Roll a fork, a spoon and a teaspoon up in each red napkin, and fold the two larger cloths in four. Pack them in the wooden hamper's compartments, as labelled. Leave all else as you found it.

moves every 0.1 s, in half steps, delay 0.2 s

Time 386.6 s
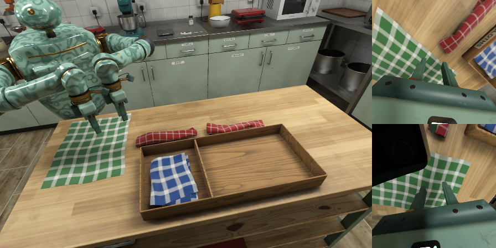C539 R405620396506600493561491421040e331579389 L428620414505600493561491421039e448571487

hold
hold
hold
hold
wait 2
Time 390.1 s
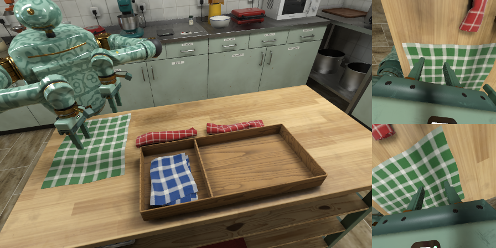C539 R397623381502600494491494401049e324575386 L415622435502600493491494401048e455577498

R496506482502530501500 L479506519502530501500
R496506485503532500500 L479506519502532501500
R496506485501532498503 L478506521501532498500
R496506485500530500500 L476508520501530498500
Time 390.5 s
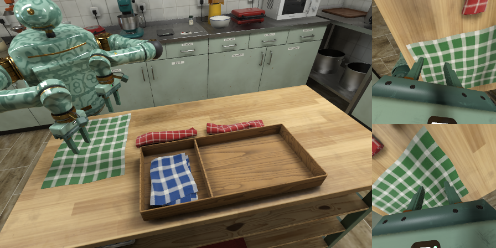C539 R396625377501600495468495405049e324574386 L410624440501600495468495405051e455579499

R497508483500530500500 L476508517502530501503
R497510483501530498500 L474510516502530501500
R496510485503530500500 L474510516501530498500e494520491
R496510485503530500500 L474510516501532498500
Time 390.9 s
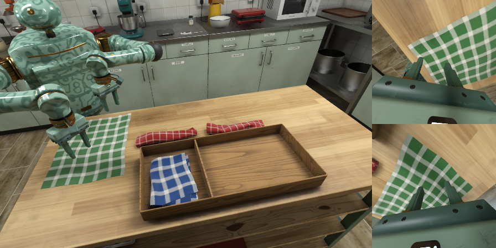C539 R396627373500600495446496416052e324574386 L405626444500600496446496416054e455581498

R498510486501532498503 L472510515502532501500
R498512486500532500500 L472512515502530501500
R498512486502530501500 L471512513501530498503
R498512489503530500500 L472512512501530498500
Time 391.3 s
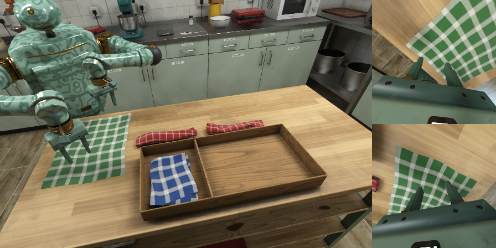C539 R395629369500600497427498431055e324575386 L399629447499600497428497431054e453586496

R498512489501530498500 L470514511503530500500
R498514486501530498500 L470514511502530501500
R499514487501530498503 L469514509500532500500
R501514488500532500500 L469514509500532500500
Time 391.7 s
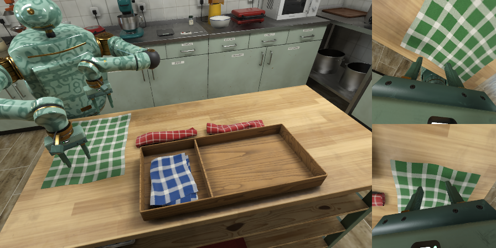C539 R395632366500600498414499450055e325576386 L393632449500600498414499450057e451589492

R501514488500532500500 L468514507501530498503
R501514488503528500500 L471514506503528500500e480526480
R500512490503524500500 L474514506502524501500e482526484
R501510496500518500500 L479510502500518500500e487516488
